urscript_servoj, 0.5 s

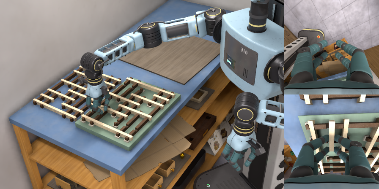R joints 80 27 -74 53 -104 94 -5, 614 -233 868, -1 0 -100, -88 -48 0, 6, tips 18 -11 131, 19 12 131, -19 11 131, -19 -12 131. L joints 72 91 -61 132 -83 97 45, 342 331 944, 1 -1 -100, 100 5 1, 20, tips 19 18 131, 19 -18 131, -19 -18 131, -19 18 131. Torso joints 625. Base. Camera 956 1053 1911, -31 -74 -60, -90 42 -6
servoj([1.3969, 0.4661, -1.2868, 0.9205, -1.8118, 1.6392, -0.0795]) # right
rq_move(241) # right
set_thumb([0.018, -0.011, 0.131]) # right
set_index([0.019, 0.012, 0.131]) # right
set_middle([-0.019, 0.011, 0.131]) # right
set_ring([-0.019, -0.012, 0.131]) # right
servoj([1.2627, 1.5866, -1.0716, 2.3022, -1.4415, 1.6966, 0.7806]) # left
rq_move(210) # left
set_thumb([0.019, 0.018, 0.131]) # left
set_index([0.019, -0.018, 0.131]) # left
set_middle([-0.019, -0.018, 0.131]) # left
set_ring([-0.019, 0.018, 0.131]) # left
set_torso([0.625])
set_base([0.000, 0.000, 0.0000])

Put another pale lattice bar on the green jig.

servoj([1.3995, 0.4433, -1.2957, 0.8874, -1.8217, 1.6207, -0.1110]) # right
rq_move(255) # right
set_thumb([0.018, 0.001, 0.125]) # right
set_index([0.019, -0.008, 0.122]) # right
set_middle([-0.019, -0.008, 0.122]) # right
set_ring([-0.019, 0.006, 0.122]) # right
set_thumb([0.019, 0.017, 0.131]) # left
set_ring([-0.019, 0.018, 0.130]) # left
set_base([0.000, 0.000, 0.0003])
